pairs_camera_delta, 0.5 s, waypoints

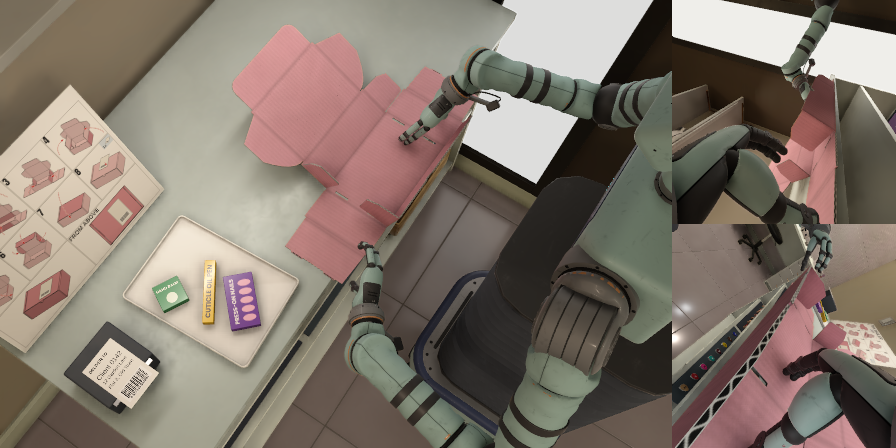R 186 -212 1542, -27 18 95, -71 62 -32, 81, tips 13 -11 103, 18 86 105, 4 89 105. L 46 83 1364, -30 -34 89, -29 92 25, 65, tips 13 0 104, 18 -78 105, 4 -78 105. Base. Camera 2162, 2 -39 -92

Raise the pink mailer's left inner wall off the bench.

R: position x=+1 y=+4 z=+11 rotation rx=-0.4 ry=+0.3 rz=-0.1 grip=-10 thumb thumb_x=+9 thumb_y=+13 thumb_z=+3 index index_x=+1 index_y=-12 index_z=+2 middle middle_x=+0 middle_y=+0 middle_z=+0 | L: position x=+19 y=+46 z=+23 rotation rx=-14.3 ry=-37.6 rz=+12.9 grip=+1 thumb thumb_x=+0 thumb_y=+1 thumb_z=+0 index index_x=+0 index_y=+0 index_z=+0 middle middle_x=+0 middle_y=+0 middle_z=+0 | base forward=+0 left=+0 turn_left=+0.0
